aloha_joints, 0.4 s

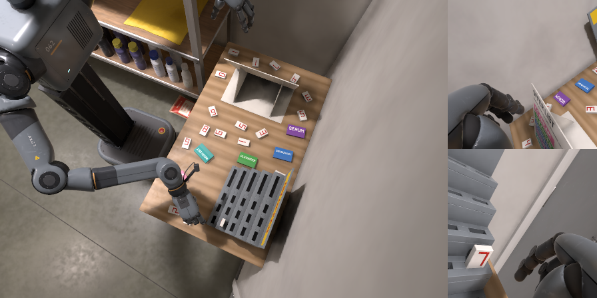R joints 37 49 -58 83 4 -71 108, 687 -332 106, 29 -12 -95, 63 -72 29, 25, tips 16 18 123, 26 75 125, 6 44 75, -13 40 66. L joints -20 140 28 116 105 -43 51, 571 258 431, 0 0 -100, -100 0 0, 96, tips 17 13 122, 29 -106 123, 6 -107 125, -18 -107 121. Torso joints 781. Base. Camera 803 -372 1145, -12 29 -95, 93 37 0
[-0.341, 2.444, 0.493, 2.031, 1.825, -0.750, 0.893, 1.00, 0.017, 0.013, 0.122, 0.029, -0.106, 0.123, 0.006, -0.107, 0.125, -0.018, -0.107, 0.121, 0.651, 0.855, -1.020, 1.445, 0.069, -1.236, 1.887, 0.26, 0.016, 0.018, 0.123, 0.026, 0.075, 0.125, 0.006, 0.044, 0.075, -0.013, 0.040, 0.066, 0.781, 0.000, 0.000, 0.000]

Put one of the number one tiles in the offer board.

[-0.341, 2.443, 0.492, 2.031, 1.825, -0.750, 0.892, 1.00, 0.017, 0.013, 0.122, 0.029, -0.106, 0.123, 0.006, -0.107, 0.125, -0.018, -0.107, 0.121, 0.700, 0.927, -1.172, 1.463, 0.150, -1.140, 1.510, 0.26, 0.016, 0.018, 0.123, 0.026, 0.075, 0.125, 0.006, 0.044, 0.075, -0.013, 0.040, 0.066, 0.781, 0.000, 0.000, 0.000]
